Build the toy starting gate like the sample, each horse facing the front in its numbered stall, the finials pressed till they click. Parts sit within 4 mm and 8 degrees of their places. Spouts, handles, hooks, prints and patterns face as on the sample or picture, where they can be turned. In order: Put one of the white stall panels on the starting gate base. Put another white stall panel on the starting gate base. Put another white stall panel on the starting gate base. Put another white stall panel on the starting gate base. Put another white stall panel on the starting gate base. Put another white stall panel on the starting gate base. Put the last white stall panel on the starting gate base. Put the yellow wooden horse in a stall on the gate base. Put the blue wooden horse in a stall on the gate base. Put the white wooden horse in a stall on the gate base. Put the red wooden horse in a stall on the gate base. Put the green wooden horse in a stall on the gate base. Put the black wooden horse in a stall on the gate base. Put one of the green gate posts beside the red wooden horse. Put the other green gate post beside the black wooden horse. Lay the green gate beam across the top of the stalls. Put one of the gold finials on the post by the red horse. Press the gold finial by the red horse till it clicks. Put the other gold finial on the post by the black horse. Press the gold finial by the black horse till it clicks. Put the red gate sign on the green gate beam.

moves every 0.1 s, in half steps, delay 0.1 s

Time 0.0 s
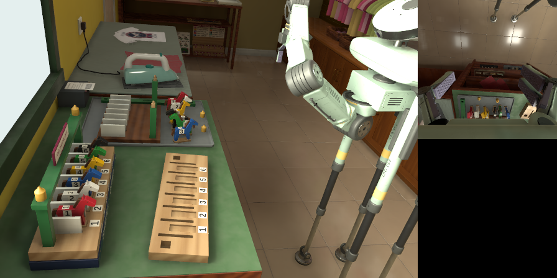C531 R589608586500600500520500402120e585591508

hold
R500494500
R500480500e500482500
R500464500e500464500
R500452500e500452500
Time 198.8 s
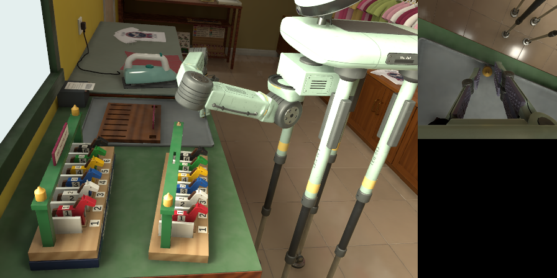C531 R510663584515598509550500413028e499602488

hold
hold
hold
hold
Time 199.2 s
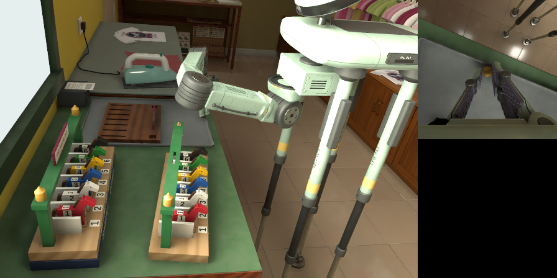C531 R510663584515598509550500413019e499602488

hold
hold
hold
hold
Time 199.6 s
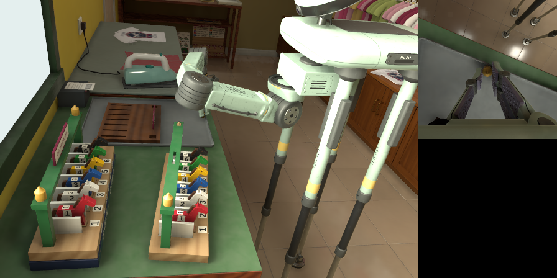C531 R510663584515598509550500413018e499602488

hold
R499482498500498500500
R498460492
R494434474500492500500
R489418452500484500500
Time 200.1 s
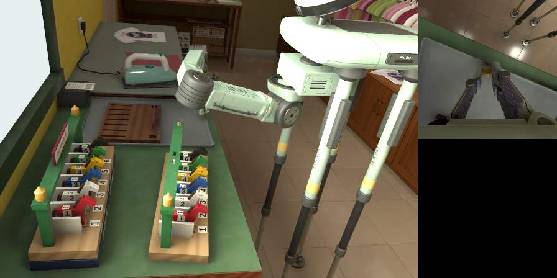C531 R510660583515598509551500414018e500600487

R484414432500478500500
R482420418499474498500
R478428406499470498500
R479434402499468498500
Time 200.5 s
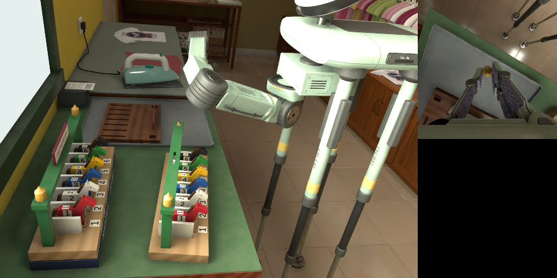C531 R507643571513598511562501422018e510595475

R477440398497468499500
R476444396497466499500
R476448396498466501500
R476448392500466500500e582498444
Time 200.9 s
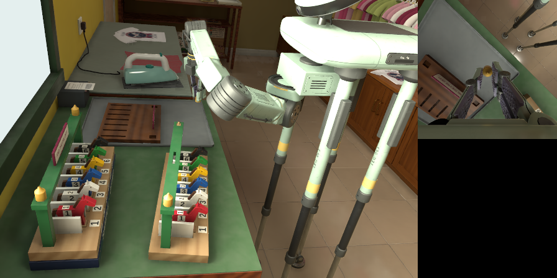C531 R503630550511598514578500438018e525594460

R475452390499466498500e579498452
R473454391499466498500e574496461
R473456389497464499500
R474458387498464501500
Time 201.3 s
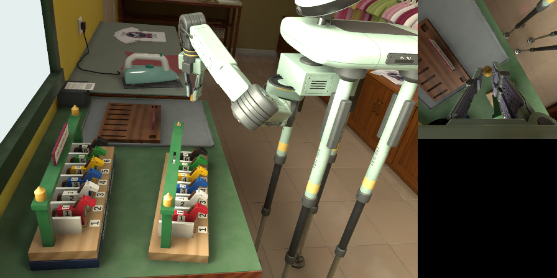C531 R498620529508598517591500458018e541594449

R474466388498464501500
R474474388498464501500
R474490387497462499500e554500484
R476508396499466498500e564486490
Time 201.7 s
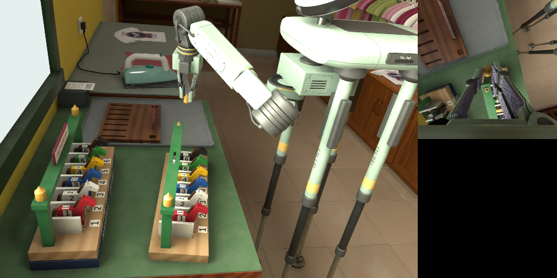C531 R493613506503598518598500483018e553594444

R482526429498476501500e552488493
R490534465498488501500e530502493
R497528488
hold
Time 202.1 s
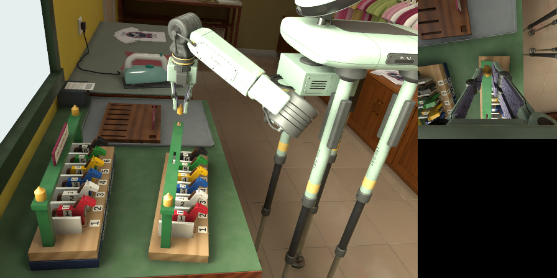C531 R490616491500598518600500500018e563593443

hold
hold
R497508499
R496518500
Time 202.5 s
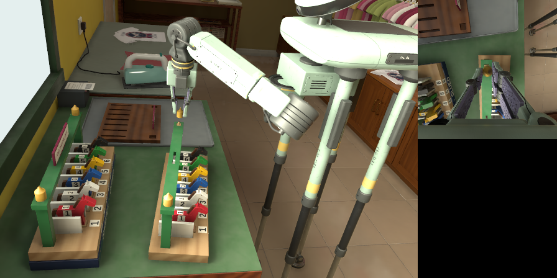C531 R490618490500598517600500500018e563594442

R497520499
R500516500
R500514500
R500516500
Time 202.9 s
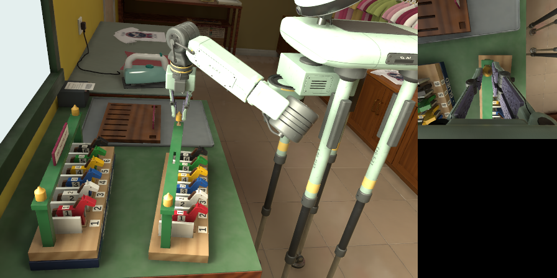C531 R489621490500598517600500500018e563596441

R500518500
R500518500
R500512500
hold
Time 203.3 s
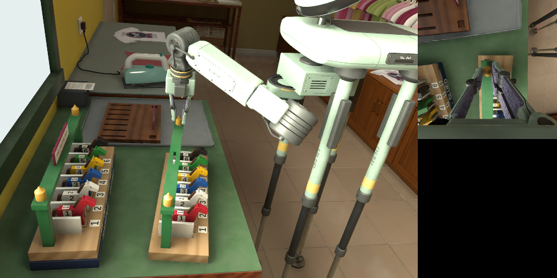C531 R489625490500598517600500500018e564598441

hold
R500502500
R500502500500500500514
hold
hold
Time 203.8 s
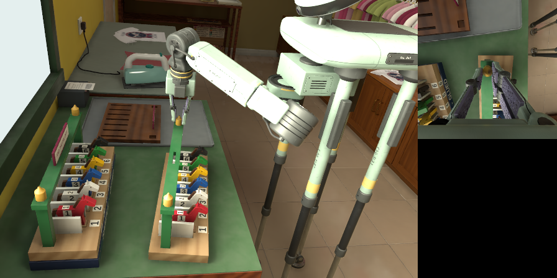C531 R489625490500598517600500500020e564598441

hold
hold
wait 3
R498496501494500501500
R499492503489500501500
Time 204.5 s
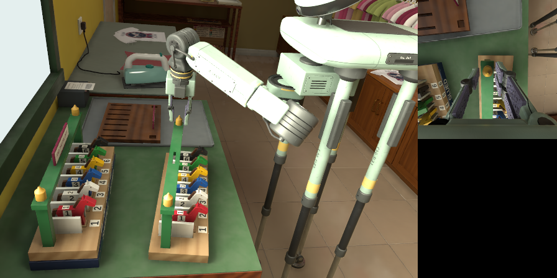C531 R489625490500598517600500500032e564598441

R500486504483500501500
R502482504478500501500
R502484504480500500500
R501490502487500500500
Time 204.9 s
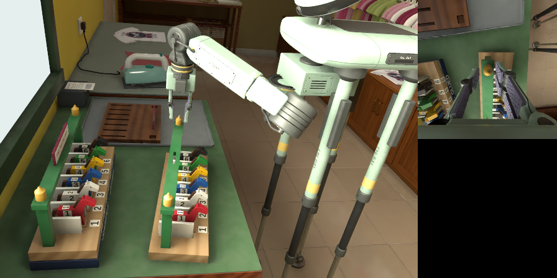C531 R489623491500600507600500500032e562592443

R498496501493500499500
hold
hold
R500498500500500500481
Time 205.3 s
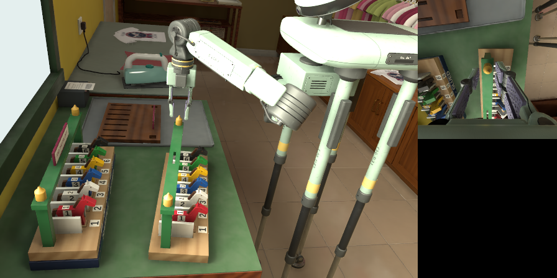C531 R489621491500600500600500500032e561589445

hold
R500500500
hold
hold
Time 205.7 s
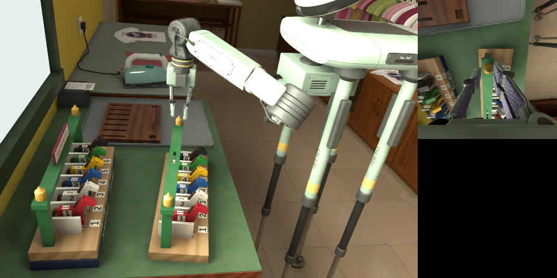C531 R489621491500600500600500500021e561589445

hold
R500502500
R500512500
R500524500
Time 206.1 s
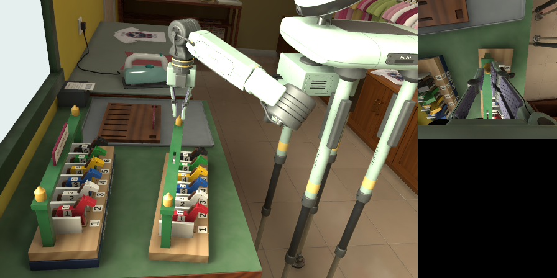C531 R489621491500600500600500500013e561589445

R497534499
R497538499
R497540499
hold
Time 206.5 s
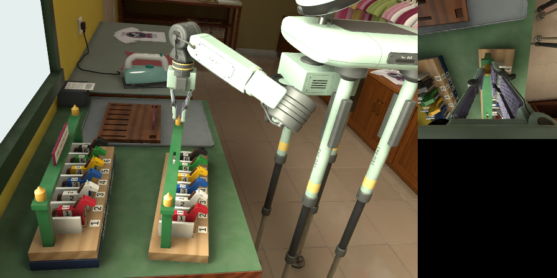C531 R489623491499600500600501500013e561590444

hold
R499520498
R500502500499500498503
R500496500
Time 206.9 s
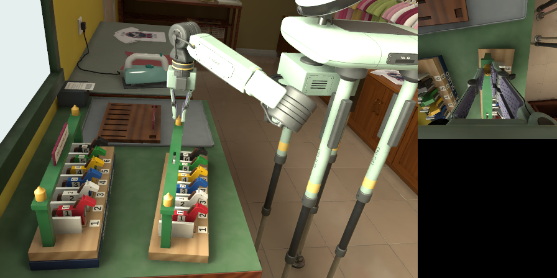C531 R489623491500600500600500500014e561590444

R500490500
hold
R500496500
hold
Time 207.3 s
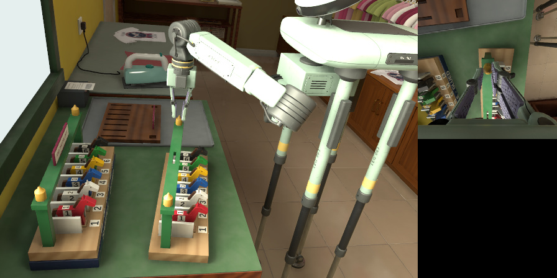C531 R489622491500600500600500500017e561589445

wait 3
R501482502500500500504
R497466508
R486460535500498500500
R473472565500496500496e456460534
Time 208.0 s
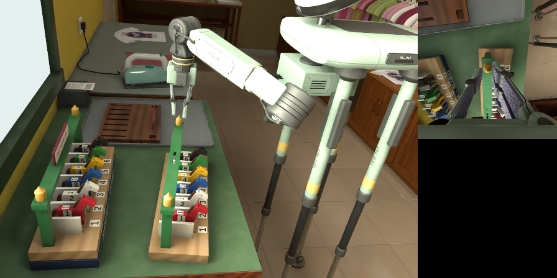C531 R489619491500600500600500500021e561588445

R464500589e441464539
R461526596500496500500e424494531
R461546596e411520526
R460554594502496499500e416520528
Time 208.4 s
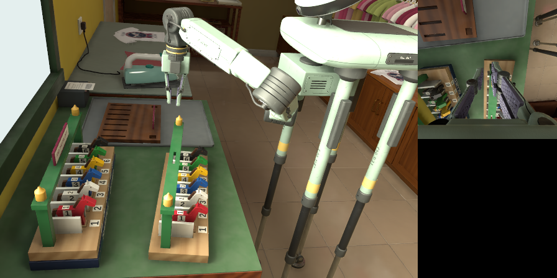C531 R482618507500600499600500503017e549582452

R462558593501496502500e415528531
R465558591501496502500e414536533
R463562592501496502500e417532541
R464562588
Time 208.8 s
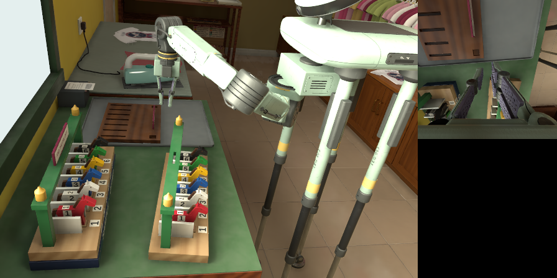C531 R474629526500600499600500505017e530588459

R464562589501496502500
R464560589503496501500
R464560588503496501500
R465556580501496502500
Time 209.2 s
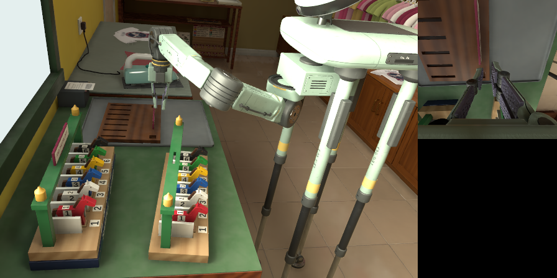C531 R467641544500600500600500508017e516591469

R473544561
R483530543501498502500
R490514520
hold
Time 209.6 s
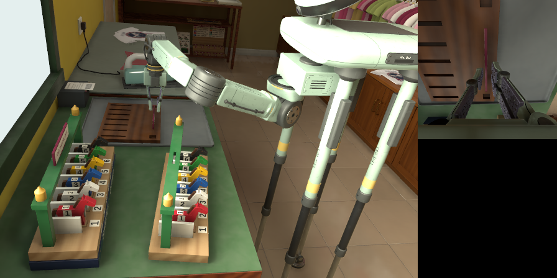C531 R461651558500600499599500510017e506594480

hold
hold
R500500500
R500502500500500500503
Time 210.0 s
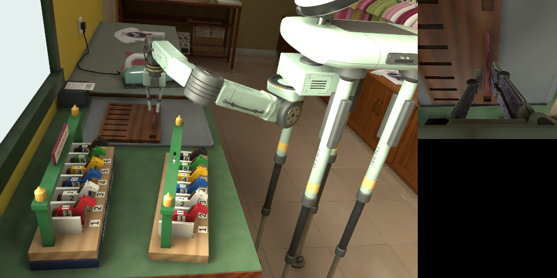C531 R461651559500600500599500510017e506595480

R500512500
R500524500
R500538500
R500544500
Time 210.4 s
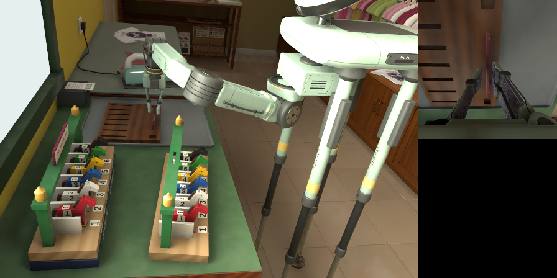C531 R461654559500600500599500510020e506596480

R499540498
R500526500
R502514499
hold
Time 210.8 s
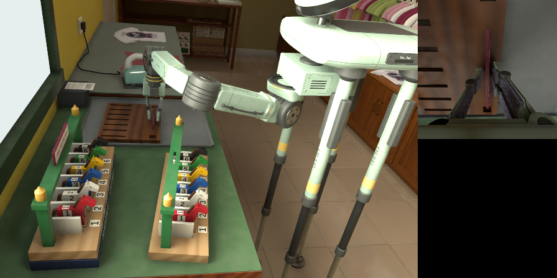C531 R461662559500600500599500510020e505599480

hold
R500500500502500499480
hold
hold
hold
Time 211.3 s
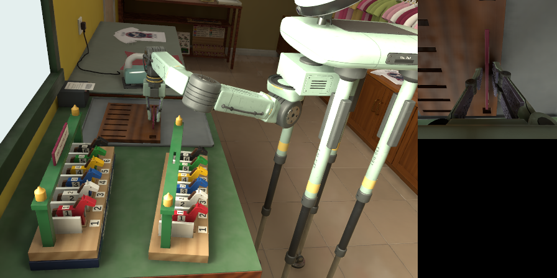C531 R461662559500600500599500510020e505599479

hold
hold
hold
hold
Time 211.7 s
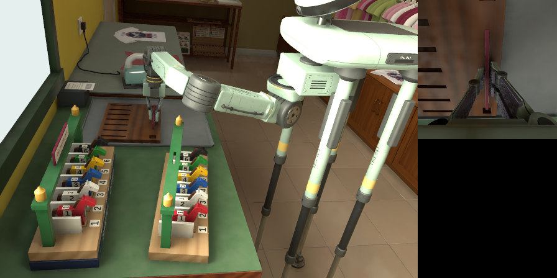C531 R461662559500600501599500510006e505599479

hold
hold
hold
hold
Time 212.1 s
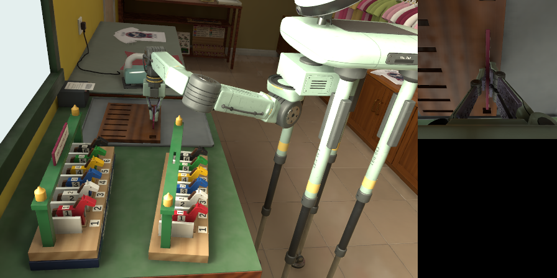C531 R461662559500600500599500510005e505599479

R499482498
R500462496
R501440478
R501428455498502501500
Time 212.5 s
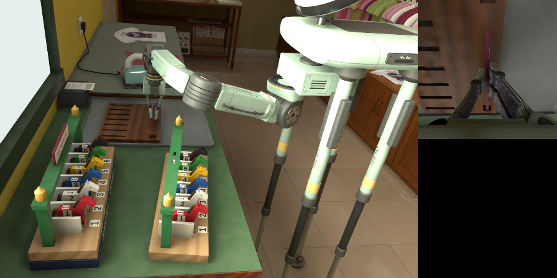C531 R461658558500600501599500510004e505598479

R501426431
R503430412499502498500
R504440401499502498500
R507446397
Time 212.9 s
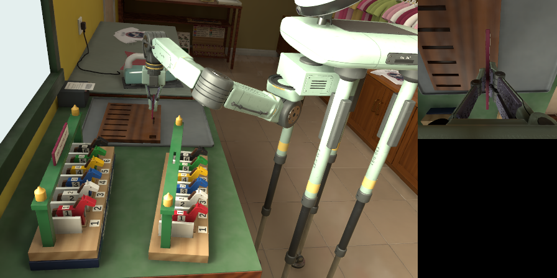C531 R461644546499600500600501509004e513592472

R509452396499502498500
R511456396499502498500
R513458390500504500500
R515458389
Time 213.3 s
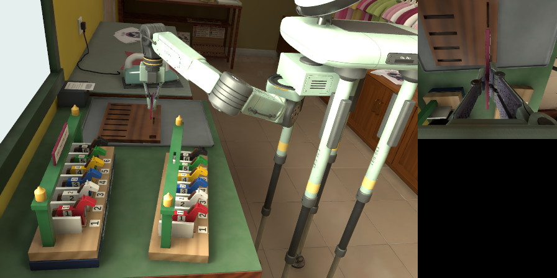C531 R463633524500600500600500508004e525591461

R518460392
R520462391497502499500
R525466393
R529466392499504498500
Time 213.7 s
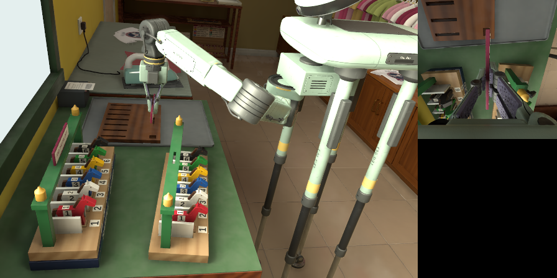C531 R467625502500600501600500506004e538591452

R532468393
R533468392
R538470392498502501500e568486484
R540472391e573474490
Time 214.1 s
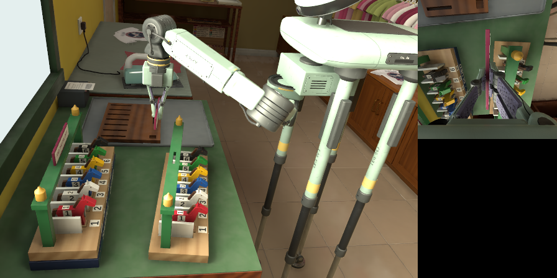C531 R474618480500600501600500504004e550592446

R541476395497502499500e565484492
R544482396499504498500e554500488
R545494397e551508487
R542506405e557494495
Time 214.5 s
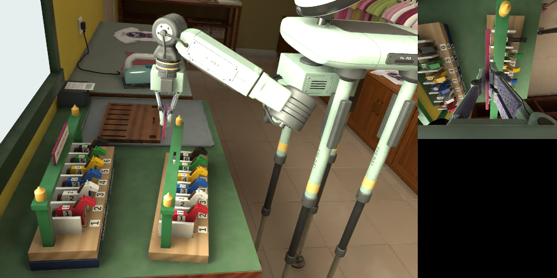C531 R483613458500600501600500502004e563590444

R531520435498502501500e547494498
R516528464
R507522486
hold
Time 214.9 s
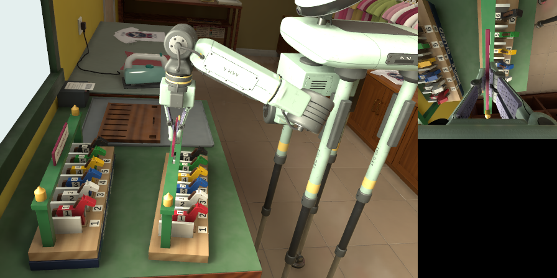C531 R489616444500600500600500500004e573590443

hold
hold
R498514501
R498526501
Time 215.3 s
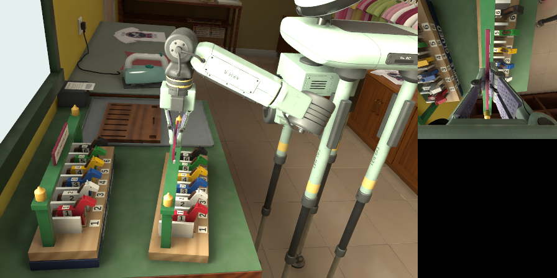C531 R490618444500600500600500500004e573591443

R500530500
R500526500
R501520502
R500518500
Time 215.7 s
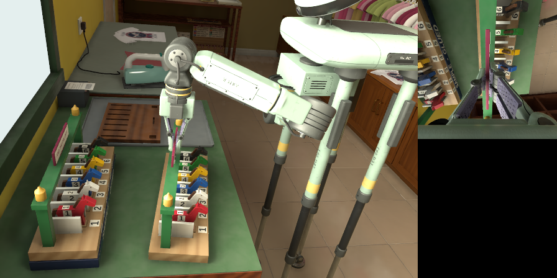C531 R489623444500600500600500500004e574593441

R500520500
R500522500
R500520500
R499520498
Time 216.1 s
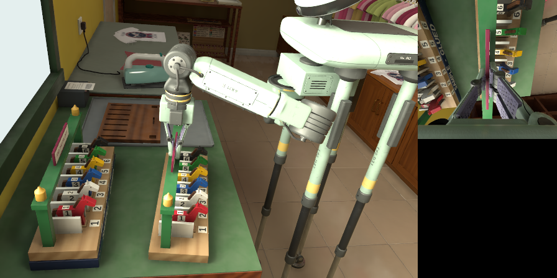C531 R489627444500600500600500500004e575595441

R499516498
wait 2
R497510499
R500504500499500498512
R500502500
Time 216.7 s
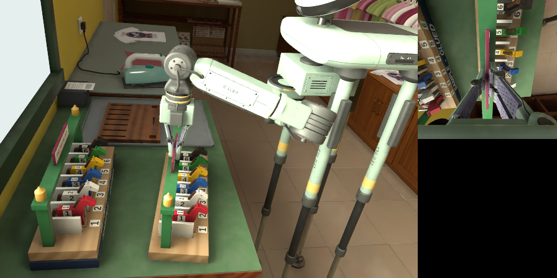C531 R490628444500600500600500500004e575596440

hold
hold
hold
hold
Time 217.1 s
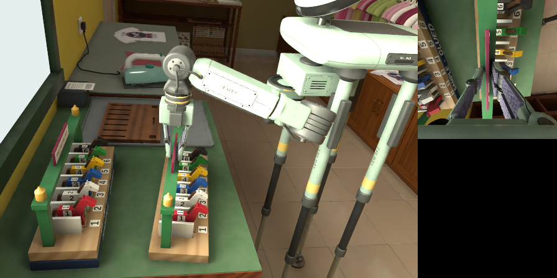C531 R490628444500600500600500500018e575596440

R500480500500500500540
R502458499500500500540
R513434500500500500540
R529426500500500500540
R555436501500500500540
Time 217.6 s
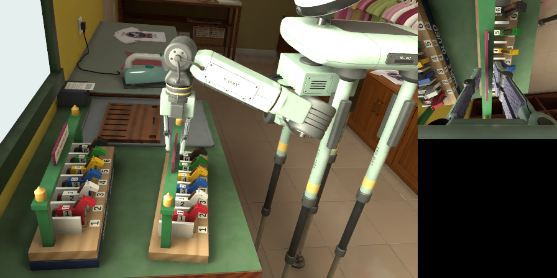C531 R490620444500600500600500500028e574592442

R572456499500500500540e554498501
R572478499500500500535e556508498
R555492499e551498505
R530500499e532490507
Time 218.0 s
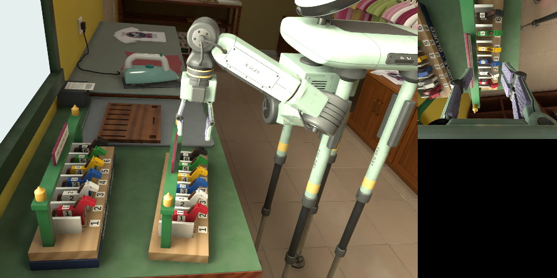C531 R503610444499600499600501500063e584590443

hold
hold
hold
hold
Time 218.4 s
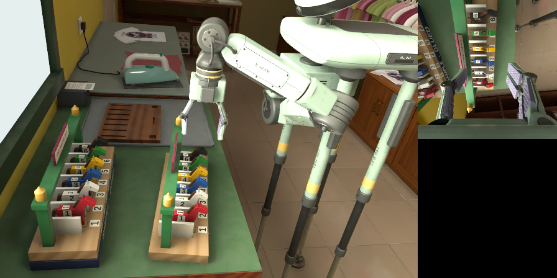C531 R507610444500600500600500500080e588589444

hold
hold
hold
hold
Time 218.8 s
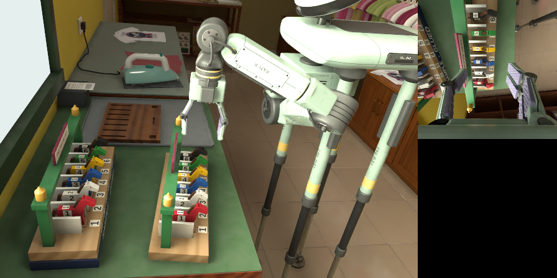C531 R507610444500600500600500500080e588589444

hold
hold
hold
hold
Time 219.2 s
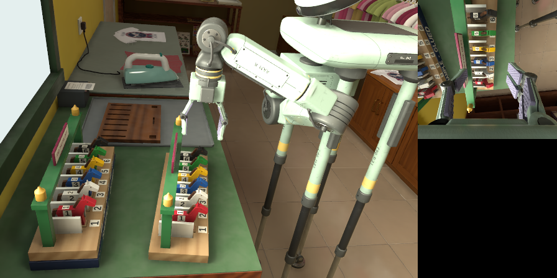C531 R507610444500600500600500500080e588589444

done
